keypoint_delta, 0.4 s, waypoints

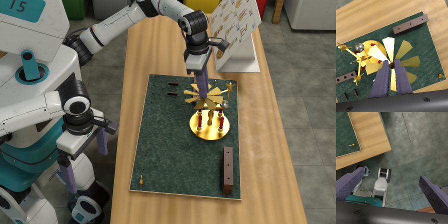R -187 940 695, 0 100 0, -47 0 -88, 128. L 139 991 1047, 18 98 -7, -31 -1 -95, 13. Base. Camera 2137, 2 72 69, 100 -2 0

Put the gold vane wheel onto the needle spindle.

R500500500 L547475592514499521496499499 B500500500
